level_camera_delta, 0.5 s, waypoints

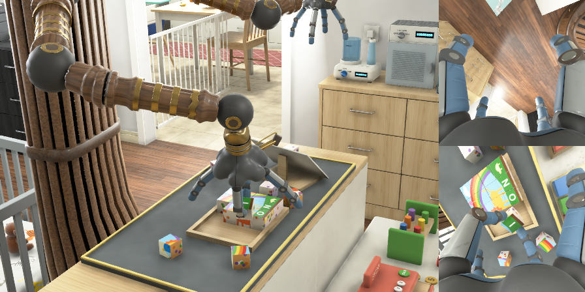R 36 688 1338, 6 94 32, -21 33 -92, 36, tips 0 -28 179, 132 0 168, 0 28 179, -131 0 168. L 384 511 2456, 0 100 0, -39 0 -92, 195, tips 0 110 179, 110 0 179, 0 -110 179, -110 0 179. Base. Camera 801, -1 37 93, 100 4 0

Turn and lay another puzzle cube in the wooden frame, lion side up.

R509502492503533498485t500503499i501500500m500494498r500500500 L500500500500500500500 B500500500
